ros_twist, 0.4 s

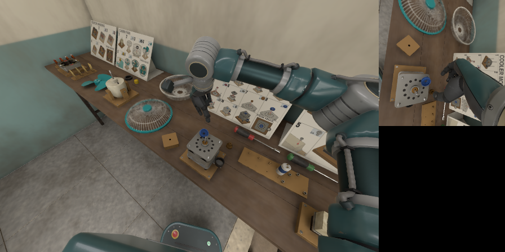R 484 33 208, -20 -38 -90, 80 47 -38, 34, tips 15 13 125, 15 79 125, 6 44 74, -9 40 66, -21 39 60. Base. Camera 130 13 560, 63 13 -76, 20 -98 0

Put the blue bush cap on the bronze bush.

twist: {linear: {x: -0.009, y: 0.021, z: -0.004}, angular: {x: -0.79, y: -0.32, z: -0.98}}
gripper: {position: 0.031}
thumb: {thumb_x: 0.000, thumb_y: 0.002, thumb_z: 0.000}
index: {index_x: -0.002, index_y: 0.001, index_z: 0.000}
middle: {middle_x: 0.000, middle_y: 0.000, middle_z: 0.000}
ring: {ring_x: -0.002, ring_y: 0.000, ring_z: 0.000}
little: {little_x: 0.000, little_y: 0.000, little_z: 0.000}
cmd_vel: {linear: {x: 0.000, y: 0.000}, angular: {z: 0.000}}
